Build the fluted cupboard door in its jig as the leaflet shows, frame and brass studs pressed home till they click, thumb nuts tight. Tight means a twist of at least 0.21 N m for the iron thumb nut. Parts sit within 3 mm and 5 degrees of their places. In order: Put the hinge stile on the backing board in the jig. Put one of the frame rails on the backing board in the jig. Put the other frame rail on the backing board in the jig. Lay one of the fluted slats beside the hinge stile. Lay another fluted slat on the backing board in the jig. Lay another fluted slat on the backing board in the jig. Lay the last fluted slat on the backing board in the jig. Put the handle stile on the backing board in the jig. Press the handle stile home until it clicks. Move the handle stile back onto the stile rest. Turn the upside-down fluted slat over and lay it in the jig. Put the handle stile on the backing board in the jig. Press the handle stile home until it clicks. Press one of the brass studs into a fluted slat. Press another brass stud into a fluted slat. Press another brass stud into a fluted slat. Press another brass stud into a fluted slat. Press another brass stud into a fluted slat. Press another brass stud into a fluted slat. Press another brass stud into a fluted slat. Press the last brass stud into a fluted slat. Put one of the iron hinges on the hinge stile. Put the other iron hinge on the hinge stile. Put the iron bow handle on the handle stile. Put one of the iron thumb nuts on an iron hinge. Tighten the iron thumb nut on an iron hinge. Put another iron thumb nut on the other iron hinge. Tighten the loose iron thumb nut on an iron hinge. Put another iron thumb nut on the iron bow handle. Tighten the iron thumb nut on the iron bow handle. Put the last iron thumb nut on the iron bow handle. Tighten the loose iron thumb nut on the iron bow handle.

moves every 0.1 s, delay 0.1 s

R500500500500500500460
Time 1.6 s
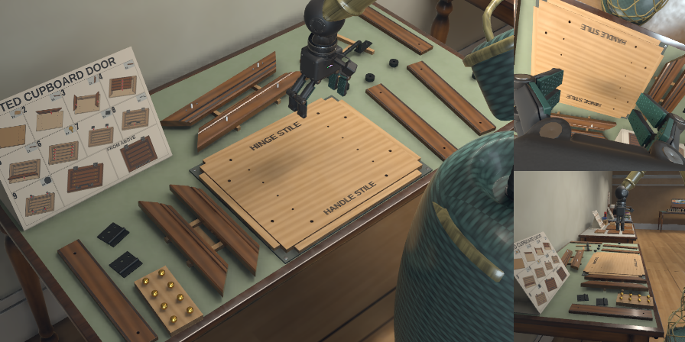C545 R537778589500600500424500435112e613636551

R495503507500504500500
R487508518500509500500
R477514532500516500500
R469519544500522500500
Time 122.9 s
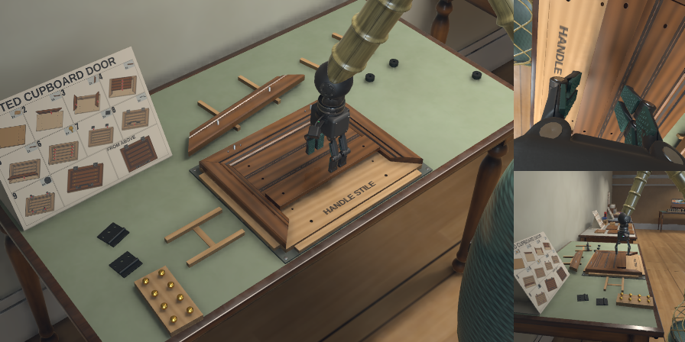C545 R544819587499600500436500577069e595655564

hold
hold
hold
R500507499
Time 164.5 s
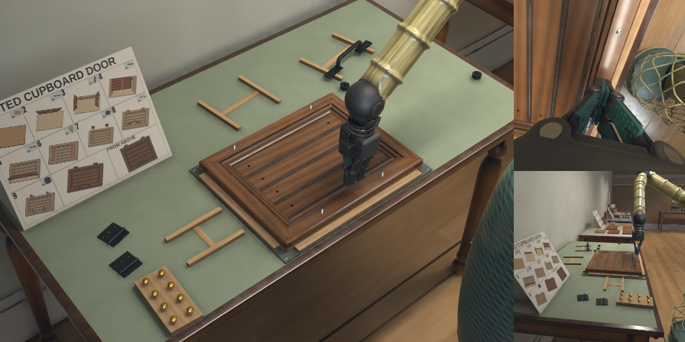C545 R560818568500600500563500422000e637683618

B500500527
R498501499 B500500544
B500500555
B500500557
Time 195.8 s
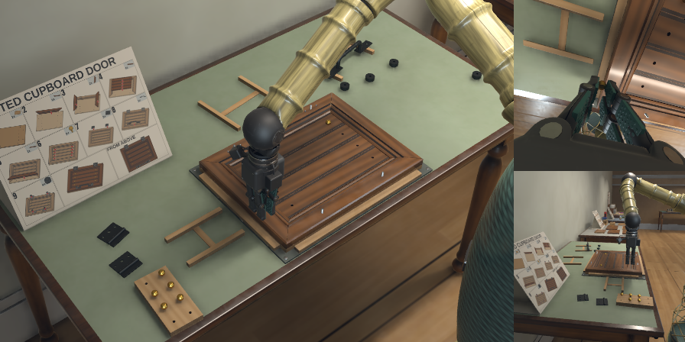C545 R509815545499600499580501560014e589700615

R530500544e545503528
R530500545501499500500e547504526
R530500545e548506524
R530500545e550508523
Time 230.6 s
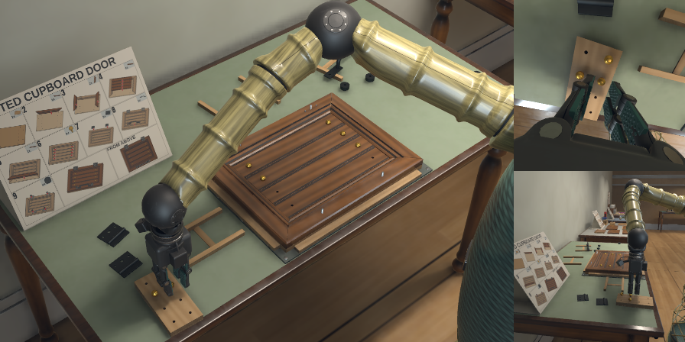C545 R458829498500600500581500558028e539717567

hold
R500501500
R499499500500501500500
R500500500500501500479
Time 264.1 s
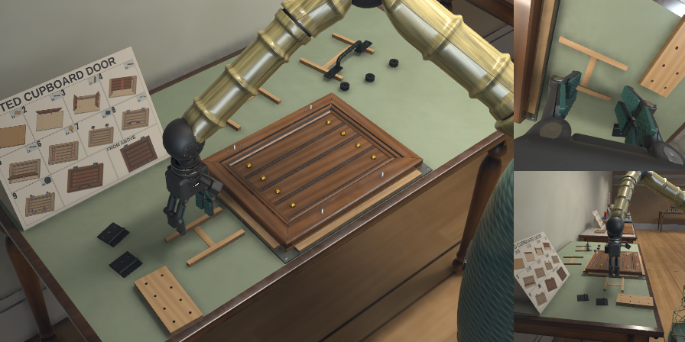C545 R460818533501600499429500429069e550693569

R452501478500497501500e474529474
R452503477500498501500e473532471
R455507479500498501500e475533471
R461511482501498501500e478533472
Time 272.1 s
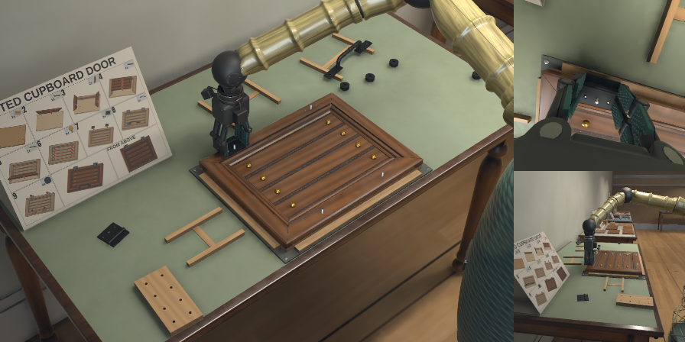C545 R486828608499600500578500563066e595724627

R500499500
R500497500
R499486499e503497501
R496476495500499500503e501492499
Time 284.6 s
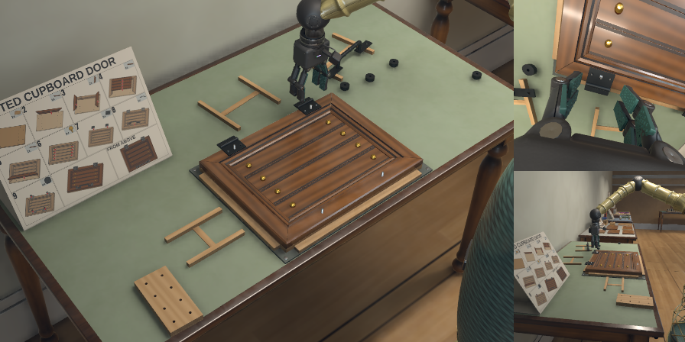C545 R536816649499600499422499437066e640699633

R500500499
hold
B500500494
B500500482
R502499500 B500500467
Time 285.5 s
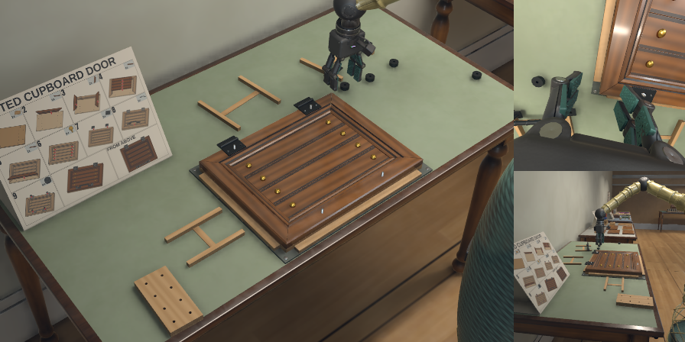C545 R570816665500600499413499451066e674700631

R501499499 B500500428
B500500430
B500500437
B500500447
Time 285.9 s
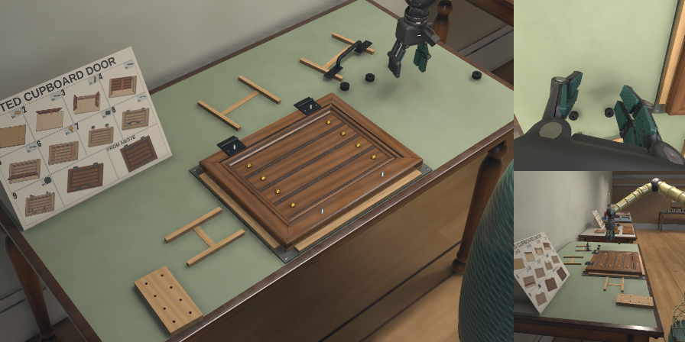C545 R617816677499600499404499471066e711700622

R498499499 B500500459
R497499499 B500500472
B500500487
R497500500
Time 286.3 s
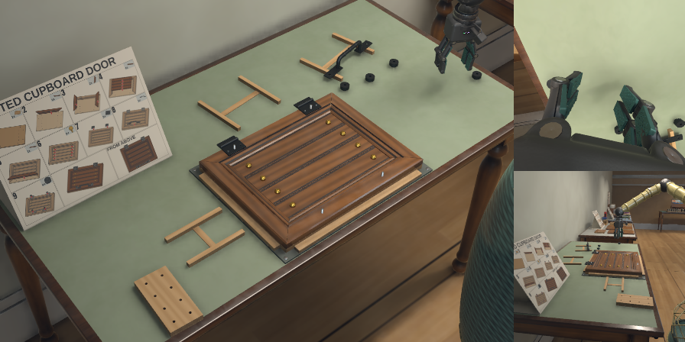C545 R641816679499600500402499481066e725700615

hold
hold
R500499499
hold
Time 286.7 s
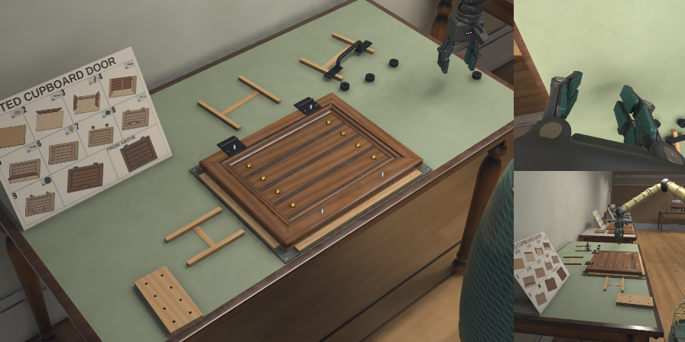C545 R640816679499600500402499481066e724699616

hold
R490492504500503500464
R479485509500507500500
R464486516500512500500
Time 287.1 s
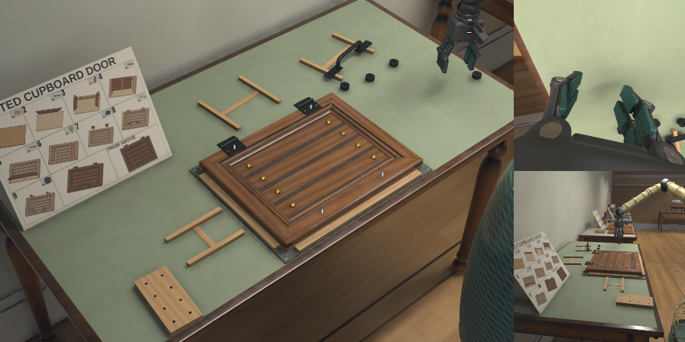C545 R637814680499600500401499485055e719697617

R455492520500516499500e452497512
R450496522500517499500e447502513
R451499523501517500500e446504511
R450500523501517501500e445506509
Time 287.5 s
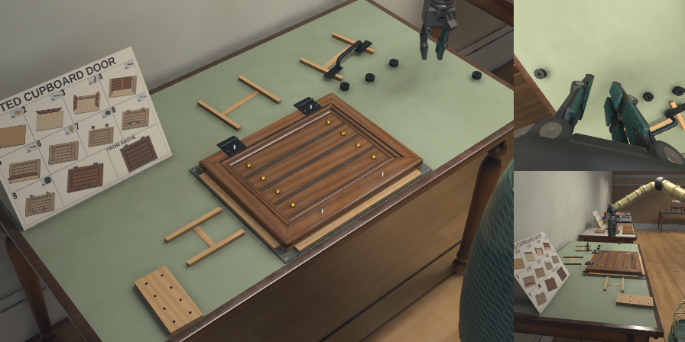C545 R618811689500600499400500508030e697697622

R449499523501518501500e445509508
R448499523501518500500e444513507
R449500523501517500500e445517505
R450501523501517500500e445520502
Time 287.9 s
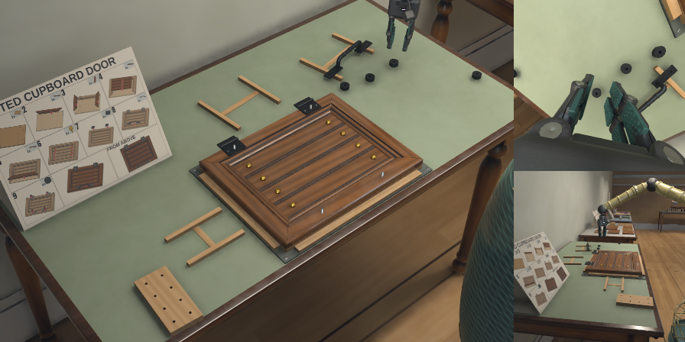C545 R596811700500600499406500534030e672703625

R451501523501517500500e445525501
R454504521501516501500
R460507519502514501500
R473510513502510500500
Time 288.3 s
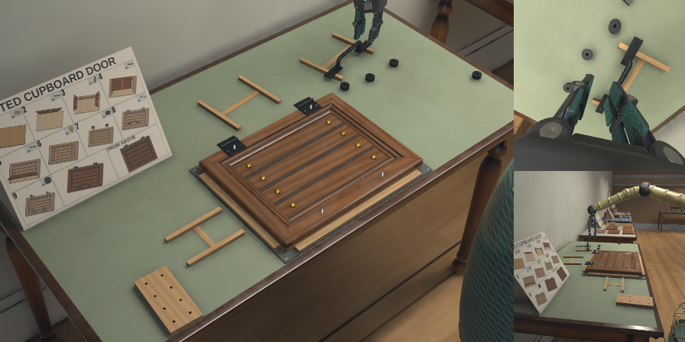C545 R575812709499600499417500556030e649716626

R485512507501505500500
R495510504
R499508502
R500505500
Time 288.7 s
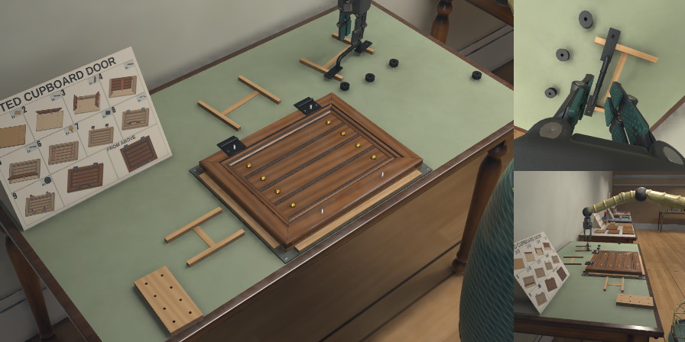C545 R569817713499600499421500561030e643721625

R500503499
hold
R502500500500501500500
hold
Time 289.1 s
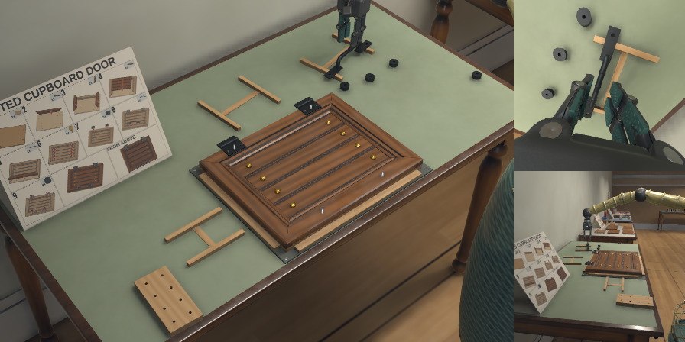C545 R569818712499600500421500561030e643722626

hold
R501507499
R501515499
R501520500
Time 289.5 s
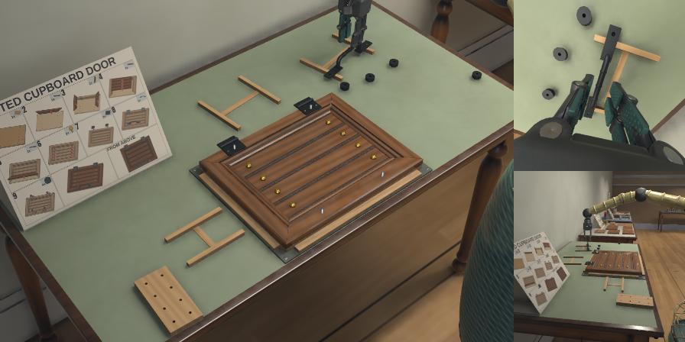C545 R570820712499600500421500562030e643723626

R500519500501500500500
R500514500
R500507499
R500503499
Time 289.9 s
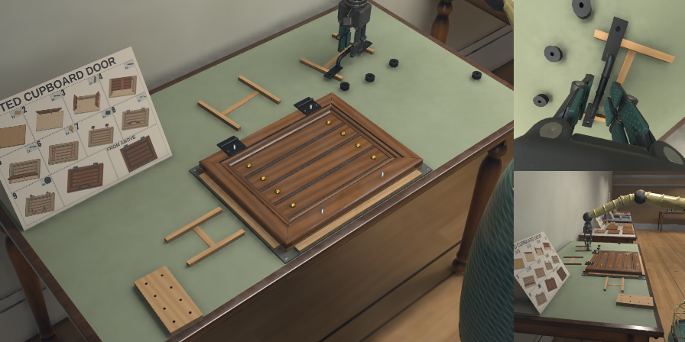C545 R570828713499600500421499562030e642727626

hold
hold
R499499500500500500470
hold
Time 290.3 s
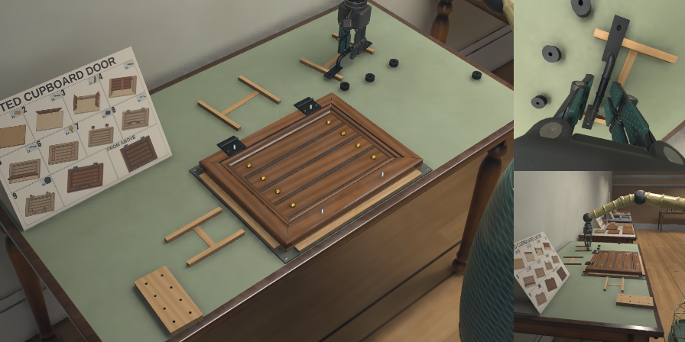C545 R570828713499600500421499562030e642727626

R500500499
hold
hold
hold
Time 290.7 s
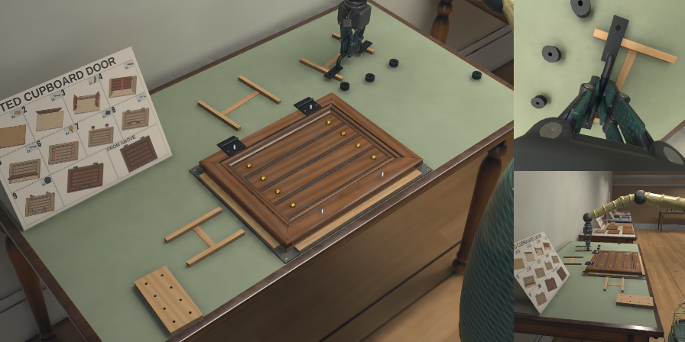C545 R570828713499600500421499562012e642727626

R500493499e504498501
R500480499
R499469490
R498463473500501500500
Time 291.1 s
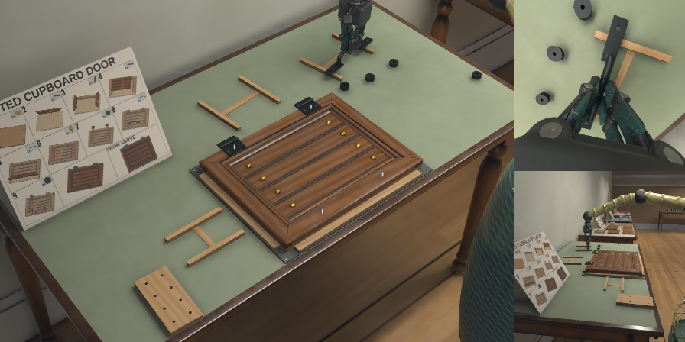C545 R570822711499600500421499562012e645721626

R497469458500502500500
R497480449499502500500e518457491
R497492446499503499500e515464491
R497497445499503500500
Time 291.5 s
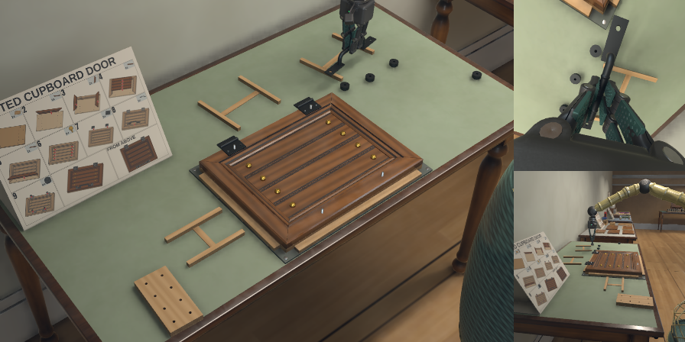C545 R569813691499600501424499565012e652702622

R497498444499502500500
R497498443499502500500
R496498443499503500500e500473486
R496499444e499476486
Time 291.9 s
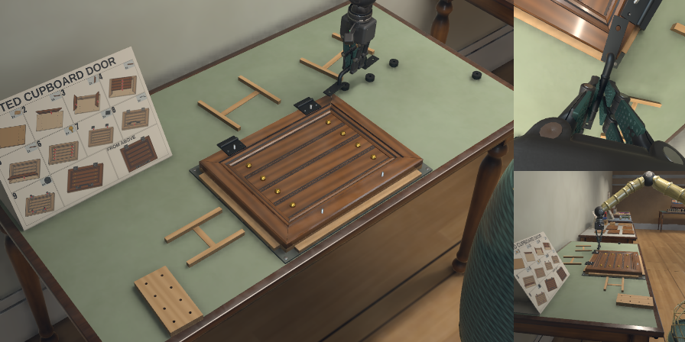C545 R567813666499600501426499567012e654688615

R496499444499502500500e496476485
R496499445499503500500e493476483
R496499444500503499500e490477482
R496499443500502499500
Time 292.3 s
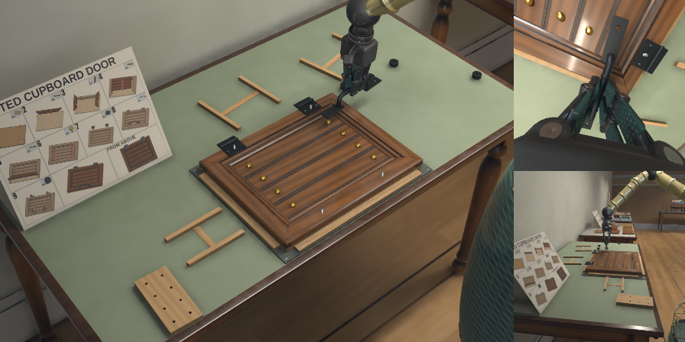C545 R566813642499600501429499570012e651677608

R496498444499502500500
R497498444499503500500
R497499444e484481478
R496499444499502500500e484483478
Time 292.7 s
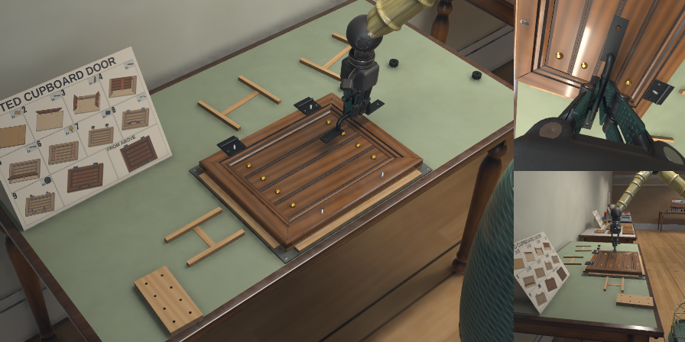C545 R564812618500600501431499573012e644667598

R496499444499503500500e482482476
R496498445e480482473
R497499444500502500500e478483471
R497499444500503500500e478485469
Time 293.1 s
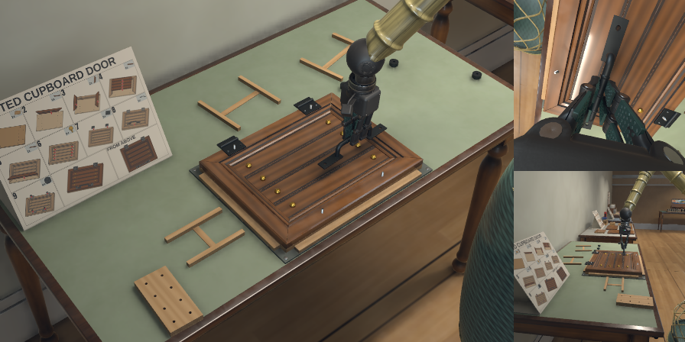C545 R562813594499600501434499575012e634659586

R497499447499503500500
R497499450
R497500458499501500500
R498501469
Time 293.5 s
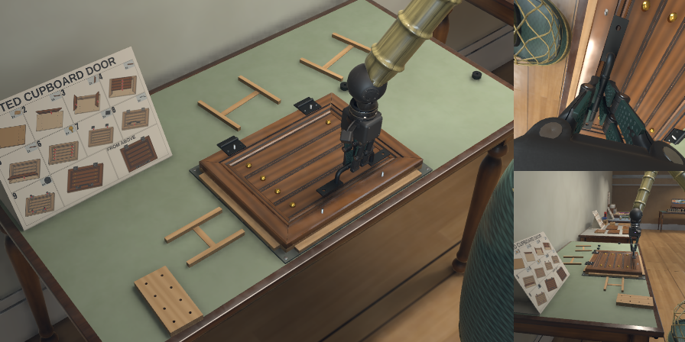C545 R561813572500600501436499577012e625653572

R498502482500501500500
R499503492
R499504498
R500504500e499504506
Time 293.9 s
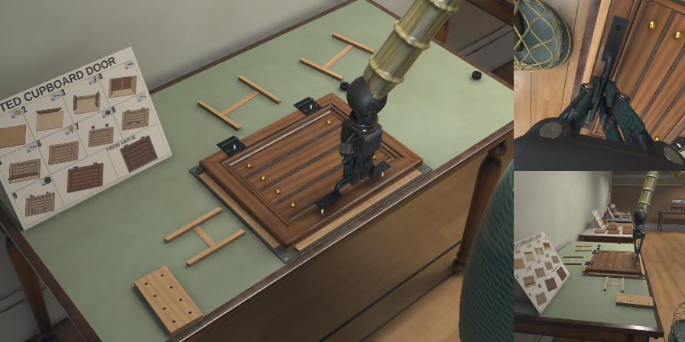C545 R560814567500600501437499578012e621653568

Re501503506
R500501500
hold
R500500500
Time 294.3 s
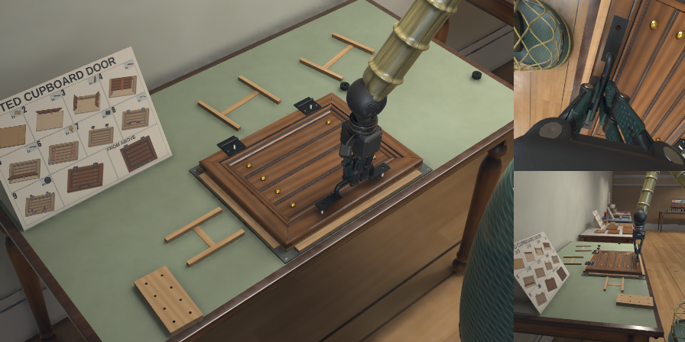C545 R560815567500600500437499578012e621654569

hold
hold
hold
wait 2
R501500500
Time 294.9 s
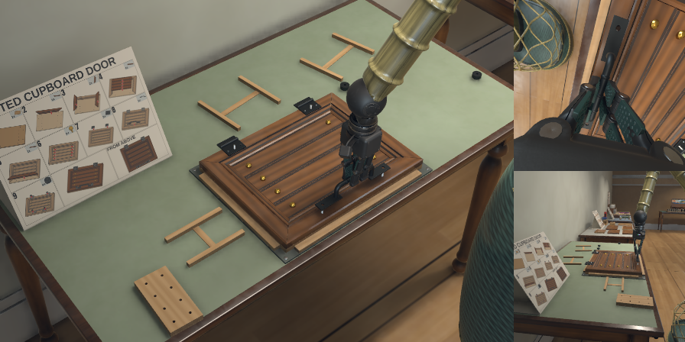C545 R560815567500600501437499578012e621654569

hold
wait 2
R500500500
R500502500
R500504500499500499500
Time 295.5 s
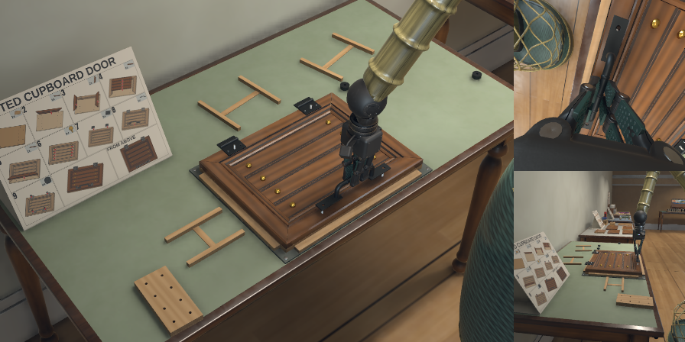C545 R561816567500600501437499578012e620654569

R500504500
R500503500
R500502499
R500502499
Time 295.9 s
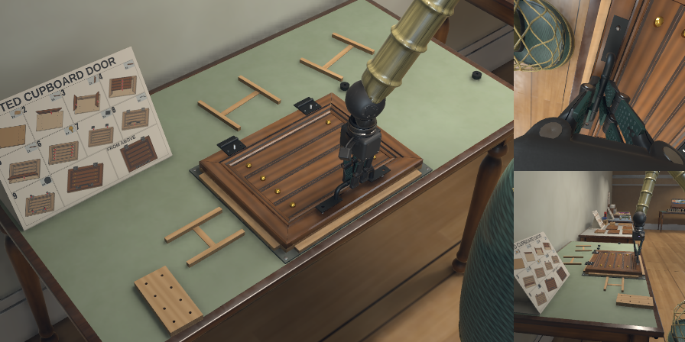C545 R561818567500600499437501578012e619655570

R500503500
R500504500
R500505500
R500505500
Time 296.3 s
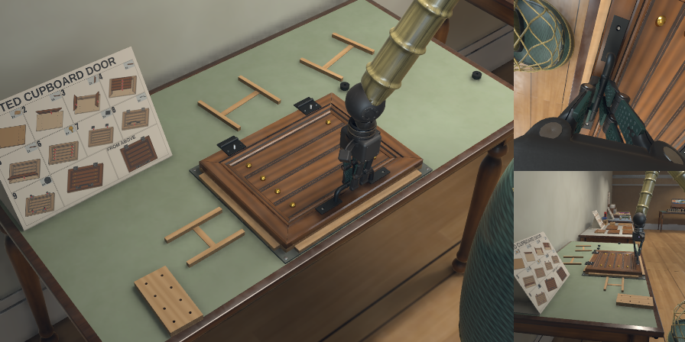C545 R561820567500600500437501578012e617656570

R500505499
R500504500
R500502500
hold
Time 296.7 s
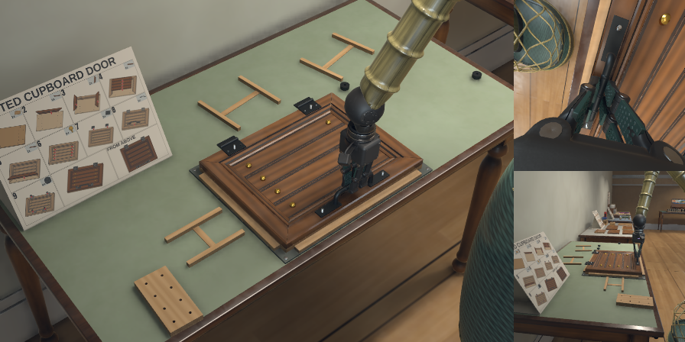C545 R560822567500600500437501578012e616658570

hold
R500501500501500500518
hold
hold
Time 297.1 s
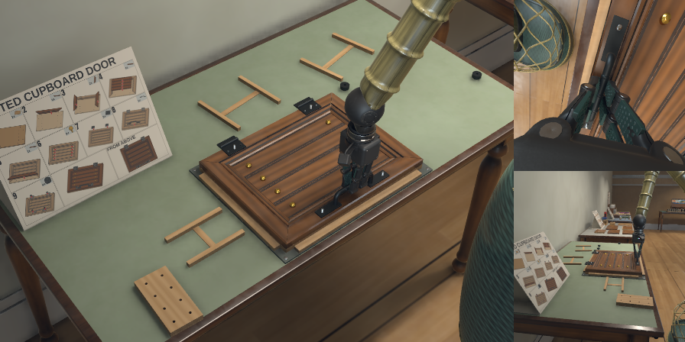C545 R561822568500600500437500578020e615657569

hold
R500493499
R500482499
R503475511500493500512
